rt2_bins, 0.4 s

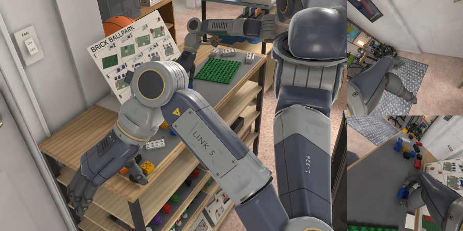R 472 -370 28, -1 0 -100, 36 93 0, 26, tips 15 26 124, 24 67 125, 7 67 125, -10 40 61, -21 40 56. L 402 410 296, 0 0 -100, -82 -57 0, 96, tips 15 12 123, 21 -106 124, 4 -106 125, -13 -107 122, -28 -104 102. Base. Camera 144 747 755, 27 -75 -60, -96 -28 -9

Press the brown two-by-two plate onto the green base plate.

0 114 123 133 128 128 128 224 128 128 128 128 128 128 128 128 128 128 129 125 127 128 126 128 128 128 128 128 128 0 128 128 128 128 128 128 128 128 128 128 128 128 128 128 128 128 128 128
